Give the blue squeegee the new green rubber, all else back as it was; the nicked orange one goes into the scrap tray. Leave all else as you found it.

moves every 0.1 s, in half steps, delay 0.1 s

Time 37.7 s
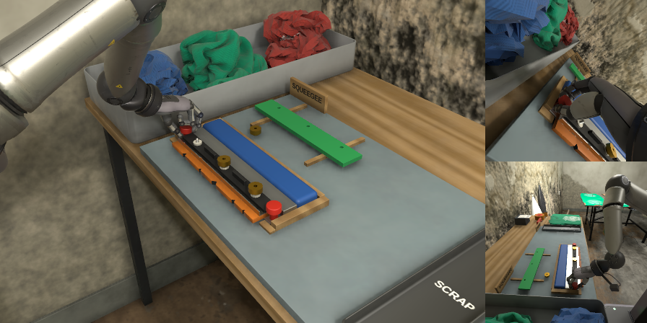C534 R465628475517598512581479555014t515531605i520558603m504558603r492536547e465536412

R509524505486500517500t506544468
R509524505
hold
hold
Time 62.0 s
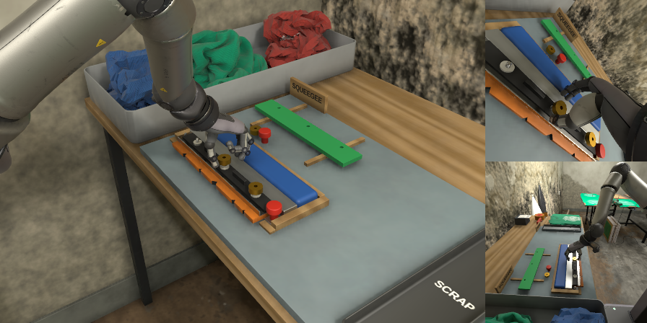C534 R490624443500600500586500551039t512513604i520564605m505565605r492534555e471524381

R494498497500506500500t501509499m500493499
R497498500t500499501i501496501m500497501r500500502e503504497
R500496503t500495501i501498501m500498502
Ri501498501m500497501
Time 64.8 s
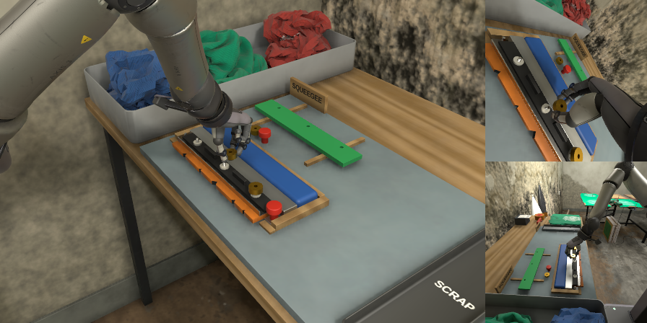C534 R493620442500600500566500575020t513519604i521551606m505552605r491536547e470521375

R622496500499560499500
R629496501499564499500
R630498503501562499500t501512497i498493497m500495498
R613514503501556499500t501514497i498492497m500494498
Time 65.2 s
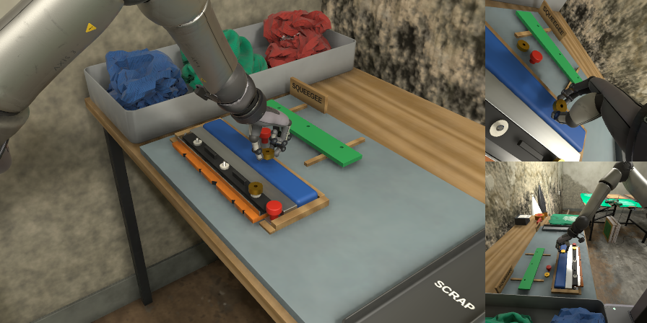C534 R512621442500600499586501551020t513519604i521551606m505552605r491536547e469521385

R592532502501546499500
R558546500
R530550501499516499500
R510540501
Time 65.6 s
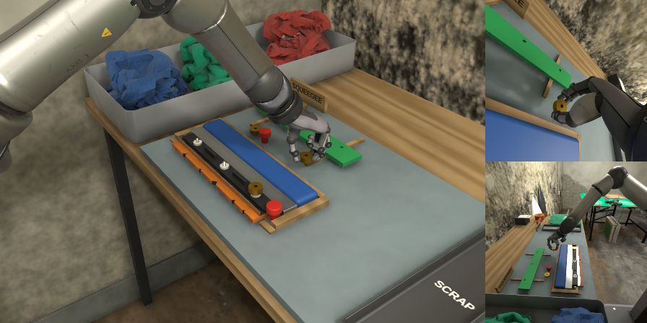C534 R529625442499600500596501526019t513520604i520551605m505551605r491536547e471529394

R500528500t501511497i499494498m500496498
R499512501501500499500t500504499i500498499m500498499
R497504500t500499500i500501500m500501500
Rt500498500i500502500m500502500
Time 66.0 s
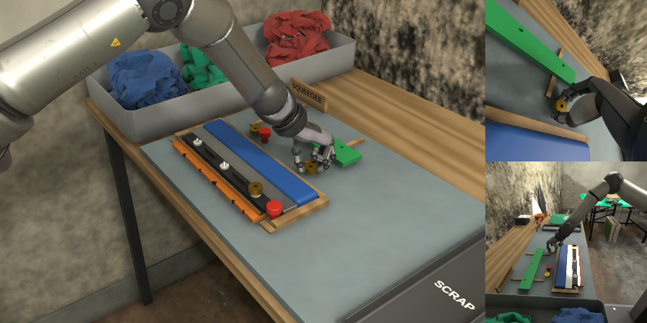C534 R530631442500600499597500523020t513519604i520551605m505552605r491536547e473534396

Rt500497500i500503500m500503500
R497496500t500496500i500504500m500504500
Rt500494500i500510500m500510500r500499504
Rt500498500
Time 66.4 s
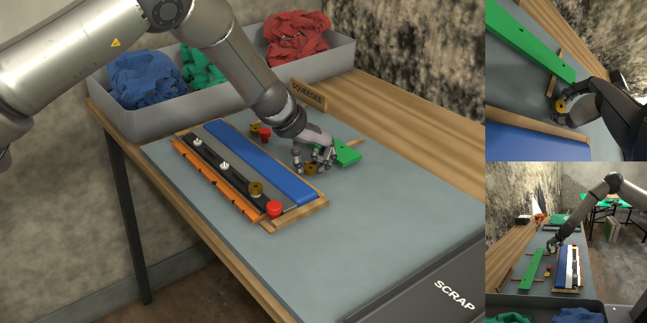C534 R530631442500600500597500524026t512516604i520555605m505555605r491536547e473534396

Rt500501500m500506500r500500505
Rr500499505
hold
Rr501499503
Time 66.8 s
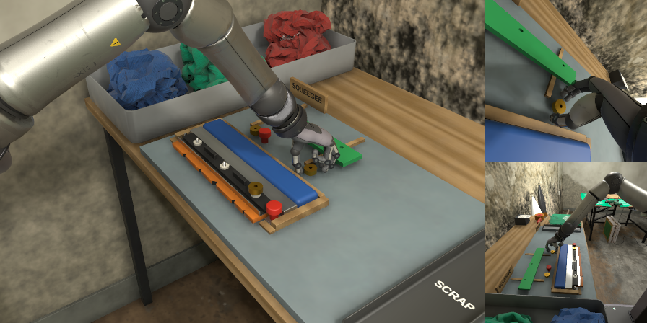C534 R530630442500600500597500524036t512514604i520563605m505563605r491535552e473533396

hold
R499494501
R499486501r500500501
R497472500m500501500
R497458500
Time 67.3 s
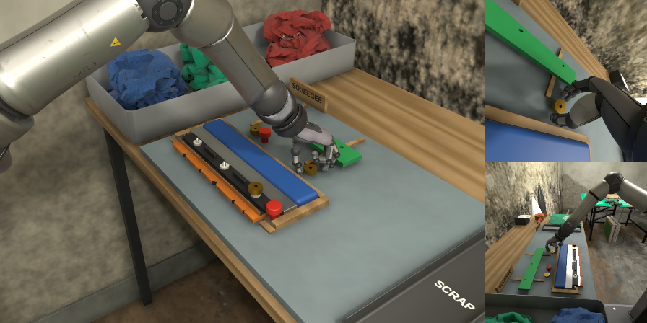C534 R530630442500600500597500524036t513515604i520563605m505563605r492534555e473533396

R487446490500508500500
R471438478500522500500
R445446459500542500500
R419464440500562500500
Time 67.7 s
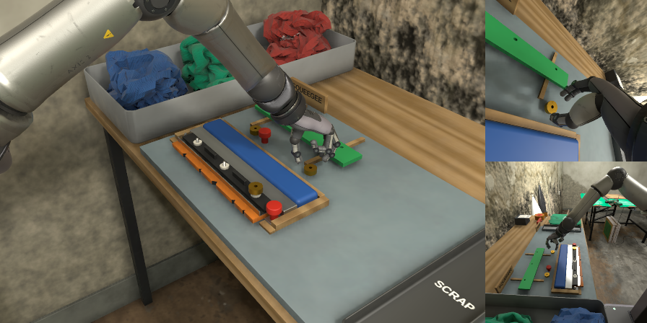C534 R529623441500600500598500520036t513515604i520563605m505564605r492534556e471528393

R404482424499574499500
R399494420497580500500
R406498424497574500500
R418500435499564501500e465472514
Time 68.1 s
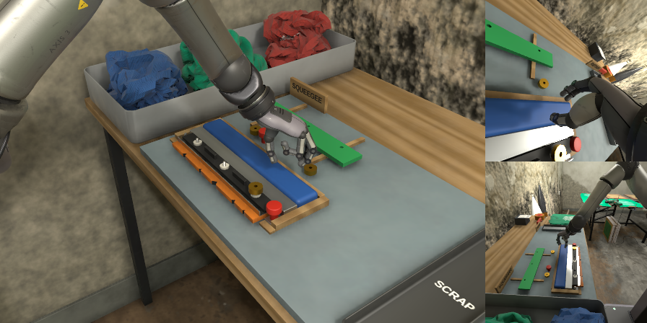C534 R515618431500600500599500483036t513515604i520563605m505564605r492534556e462518394

R437502450500550500500e473482513
R457506467500536500500e483492512
R474508481e493500507
R486506492499510501500e499502504
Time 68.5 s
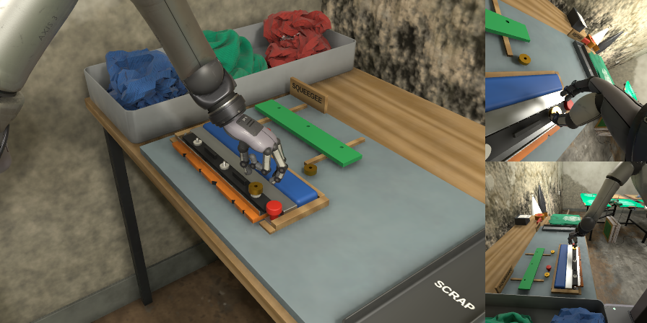C534 R504619421500600500589500454036t513515604i520563605m505564605r492534556e457514396

Re501502501
hold
hold
hold
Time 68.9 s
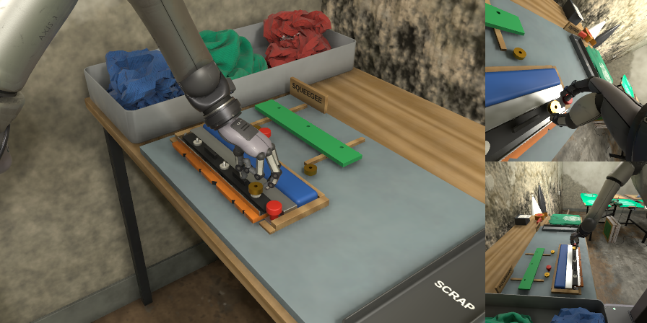C534 R503619420500600500586500450036t513515604i520563605m505564605r492534556e457514396

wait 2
R499508499501516499500
R499518499501532499500t500504500i500495500m500495500
R497524500501544499500t500505500i500494500
R499522501500546500500t500505500m500495500
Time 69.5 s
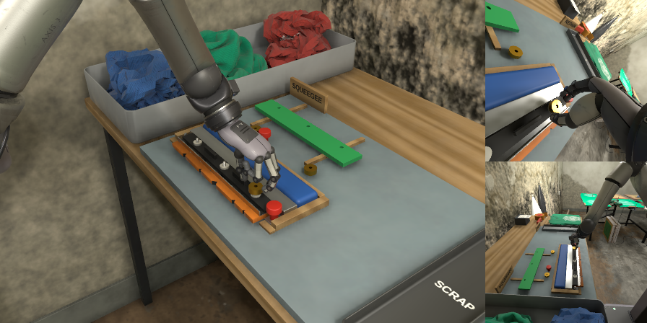C534 R503621420500600500581500441032t513517604i520561606m505562606r492534556e458515397

R497516500500534500500t500504500i500494500m500494500
R497510500t500504500i500494500m500495500
R497506500t500504500i500494500m500494500
Rt500499500i500498500m500497500
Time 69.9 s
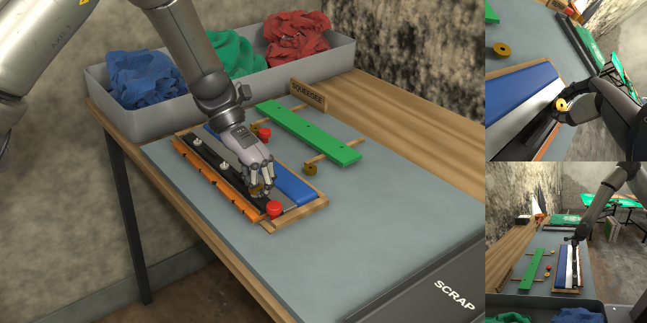C534 R503624420500600500569500428022t513521605i521555606m505556606r492534556e461519400

Rt501511497i499494498m500495498r500500499
Rt502522493i498489496m499490495r500500497
Rt503531487i497485494m499486493
Rt504529488
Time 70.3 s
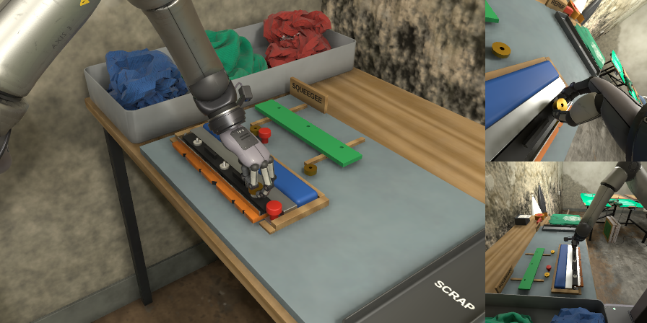C534 R503624420500600500569500428018t512523604i521553605m505554605r492534554e461520400

Rt504529487i497484494m500485493r500500498
R497498500500498500500t504529488r500500498
R497498500500480500500r500500498
R499498501500456500500
R501498501499428499500r500500498
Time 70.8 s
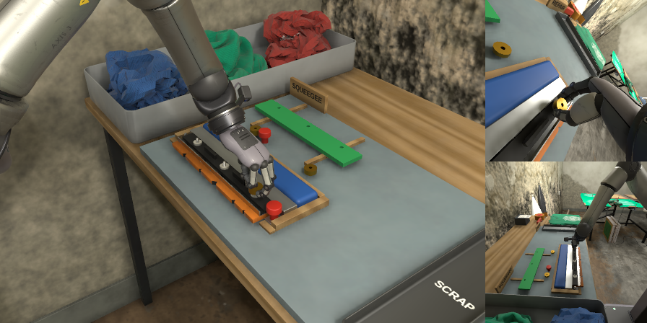C534 R503624420500600500571500429017t512523604i521553605m506554605r492534551e461520400

R501498501499408499500
R501498501499390499500
R499498501500380500500m499486494r500501498
R497500500499374501500e530488402
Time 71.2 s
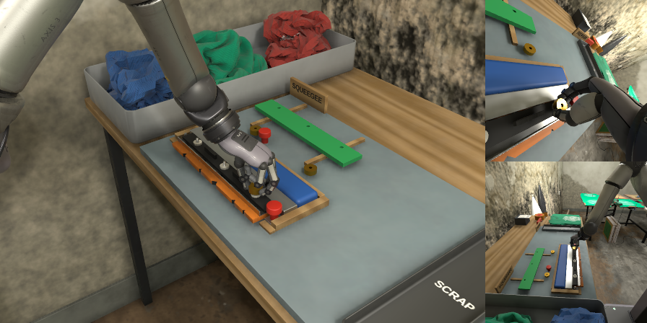C534 R503624420501600500595499468017t513523604i521552605m506553605r492534549e458516398

R497500500499380501500
R497500500500414500500
Rt504530487r500501499
hold
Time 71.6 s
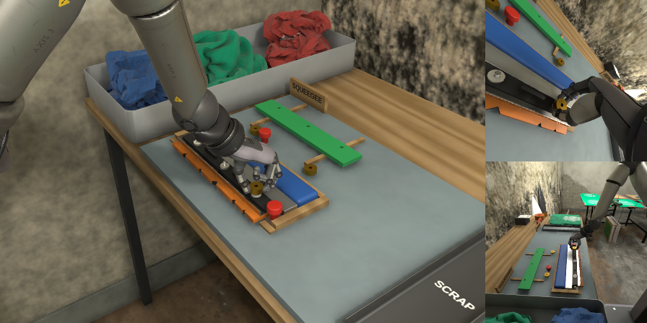C534 R503624420500600500595500532017t513523604i521552605m506553605r492535548e463515382

R497500500500494500500
hold
hold
hold
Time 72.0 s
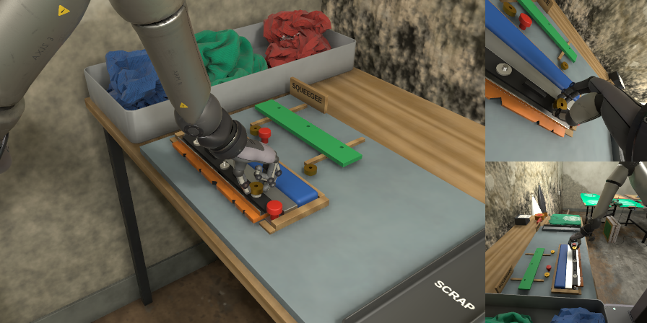C534 R503624420500600500592500540017t514523604i521553605m506553605r492536547e464515379

R499498501t501516495i498492497m499493497
R500496503t499500500i500499500m500499500
R503496503t500498500i500501500m500501500
R506498506t500497500i500502500m501503500
R509498505t500497500i500504500m500504500
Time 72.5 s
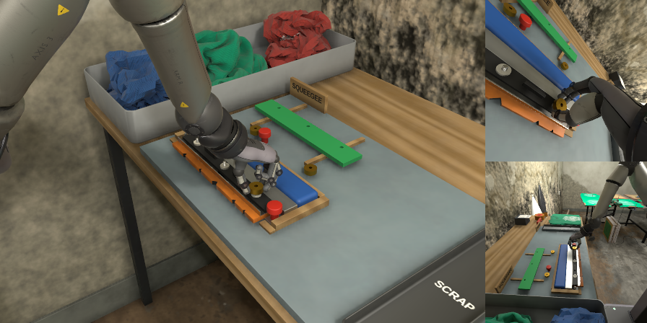C534 R503624420500600500592500540021t514520605i521554606m506555605r492536547e464515379

R510498507t500494500i500509500m500508500r500499502
R511498505t499492500i499511500m500509500r500499504
R513498507t499493500i499508500m500507500r500499505
R517502500500498500500t499496499r500499505
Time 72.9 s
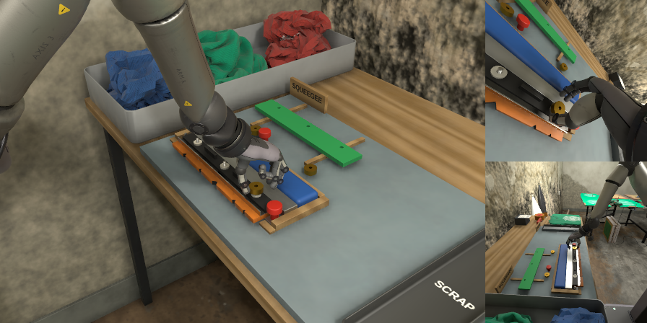C534 R505624421500600500592500540039t513512605i521563606m506563605r492535549e464515380

R522504494r500499504
R527504492r500499503
R530502498t499504500
R528498508t498507500r500500501
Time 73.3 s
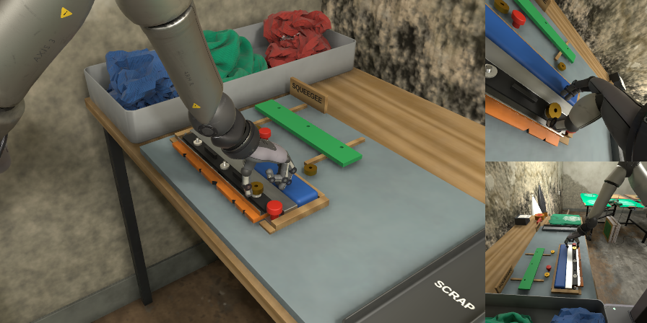C534 R508625420500600500591500541048t513505604i520566606m506565605r492534554e465516380

R526498519499498499500t499510500r500500501
R519498526t502512500
R509500531t505513501
R495500531t507510501
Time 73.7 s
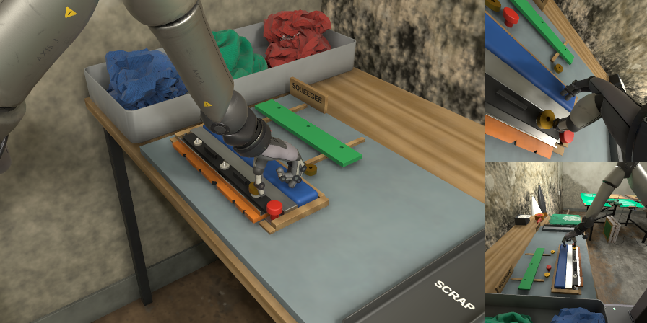C534 R512625422500600500591500541043t507510604i520566606m506565605r492534555e466517382

R482500527t508506501
R472500518501498499500t508501500
R468500508t507497500
R469500495t504494501
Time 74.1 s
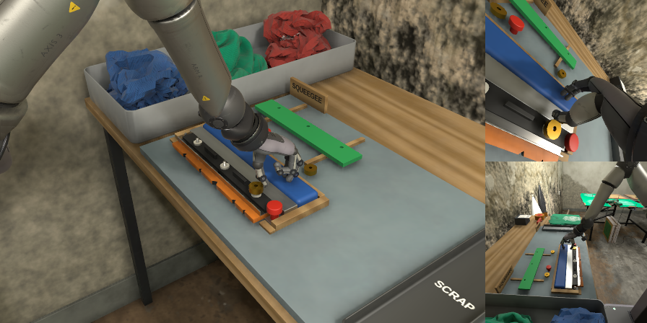C534 R511625426501600500591500542031t513522604i520566606m506565605r492534555e465517386

R470500485t502491501
R477500478t499489501
R485500472499498501500t496487501
R498500470t493487501
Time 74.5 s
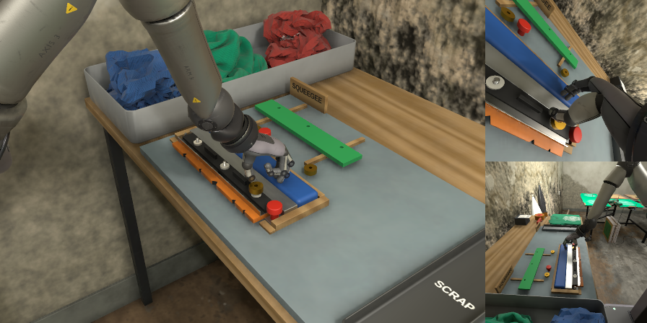C534 R507624425501600500591499542034t521519604i520566606m506565605r492534555e465516383

R509500473t491490500
R522500483t490495500
R530498492t490500499
R530498506t491505500
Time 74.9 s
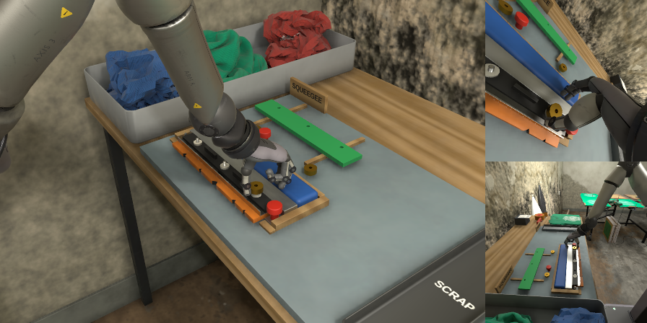C534 R508625421500600500590500543050t515503604i520566606m506565605r492534555e465516380

R526498516501498499500t494509500
R518498525t497511500
R508498530t502512500
R494498530500498500500t506511500
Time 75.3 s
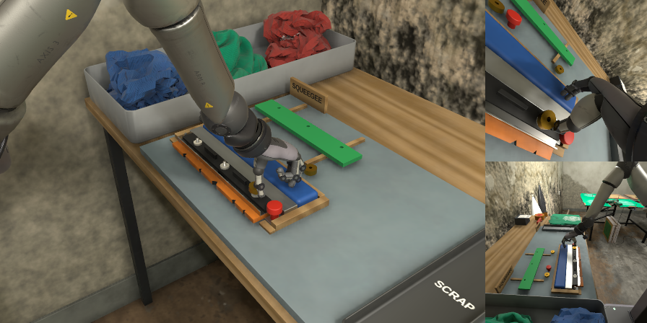C534 R512625422500600500590500544046t504507604i520566606m506565605r492534555e466518381

R482498527t509509501
R472500518t510505501
R466500509t511500501
R466502495t510495501
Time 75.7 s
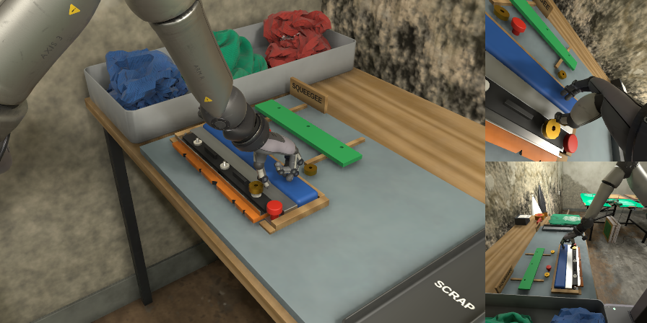C534 R511624426500600500590499544030t508523603i520566606m506565605r492534555e465517384

R467502485500498500500t508491502
R475502477t504488502
R485502472t499486502
R499502472t495486501
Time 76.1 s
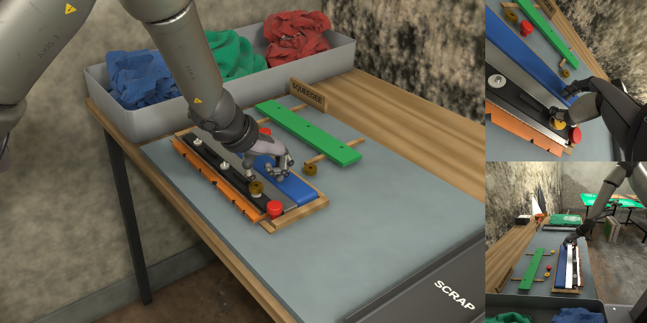C534 R507624425500600500589500545033t521520604i520566606m506565605r492534555e465516382

R511502474t493488500
R522500483500498500500t490493500
R527498492
R521498498t490504500
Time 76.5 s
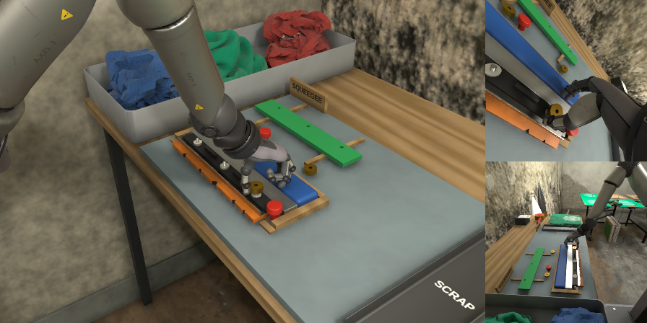C534 R508625421500600500589500545051t519502604i520566606m506565605r492534555e466517379

R514498503t491509500
Rt494512500
R503498503t497513500
Rt501511499
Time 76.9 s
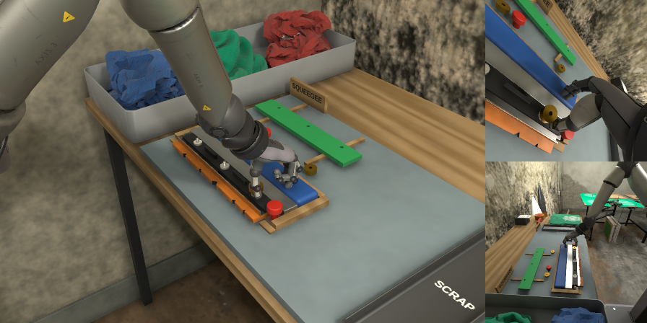C534 R510625421500600500589500546046t507507604i520566606m506565605r492534555e466517379

Rt503509499
R502498507t505506500
R507498513t505504500
R509500522t506502501
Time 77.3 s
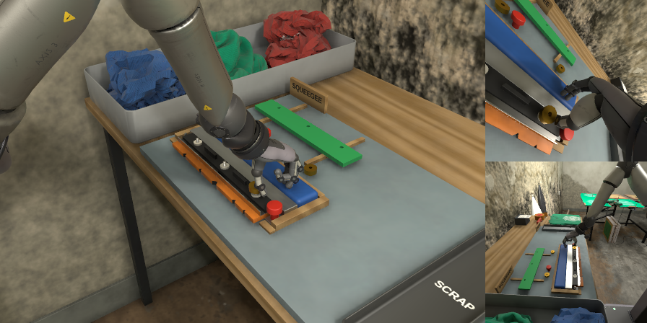C534 R511624421500600500589500546037t507516603i520566606m506565605r492534555e466517379

R506500528500498500500t507501501
R496500530t508500501
R486500526t508498501
R476500519t508496501
